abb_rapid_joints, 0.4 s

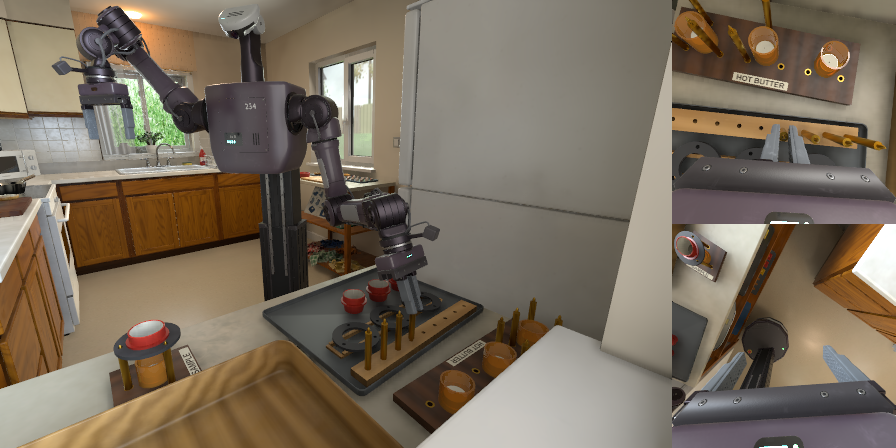R joints -9 139 37 122 -75 51 150, 375 -238 459, 0 0 -100, 0 -100 0, 110. L joints -3 10 36 102 -11 -85 35, 417 543 104, 20 32 -93, 85 -53 0, 12. Torso joints 818. Base. Camera 1059 557 452, -93 -27 -26, -27 96 -1
T_ROB_R: MoveAbsJ [-8.7,139.3,37.0,121.8,-74.6,51.0,150.0], vmax, fine, tool0;
T_ROB_R: g_MoveTo 110.0;
T_ROB_L: MoveAbsJ [-2.6,10.2,36.2,101.6,-11.4,-84.7,34.9], vmax, fine, tool0;
T_ROB_L: g_MoveTo 11.7;
Set_torso [817.6];
Set_base [0.0,0.0,0.0];

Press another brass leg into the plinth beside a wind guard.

T_ROB_R: MoveAbsJ [-8.7,139.3,37.1,121.8,-74.6,51.0,150.1], vmax, fine, tool0;
T_ROB_L: MoveAbsJ [4.7,14.0,39.1,95.5,-12.6,-86.7,31.5], vmax, fine, tool0;
T_ROB_L: g_MoveTo 0.0;
Set_base [-0.1,0.0,0.0];
